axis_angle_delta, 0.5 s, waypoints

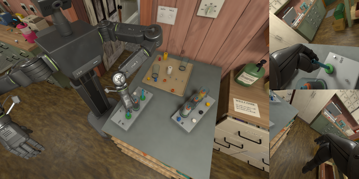R 324 -384 1173, 0 0 -100, 100 0 0, 81, tips 13 -10 103, 18 89 104, 3 90 105, -11 90 102, -24 88 86. L 436 -9 1007, 0 0 -100, -94 34 0, 7, tips 12 -27 104, 20 -46 105, 4 -49 105, -9 -36 47, -18 -35 43. Base. Camera 697 -198 1651, -41 41 -81, 75 67 -4

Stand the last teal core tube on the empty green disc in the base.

right position: 0.0 0.0 0.0; thumb: 0.0 0.0 0.0
left position: 2.2 -0.6 2.9; rotation: -0.86 -0.46 -0.22 0.1; gripper: 2.6; thumb: 0.0 1.0 0.0; index: 0.0 -1.3 0.0; middle: 0.0 -1.2 0.0; ring: 0.0 0.1 0.1; little: 0.1 0.2 0.2
base: 0.0 0.0 0.0
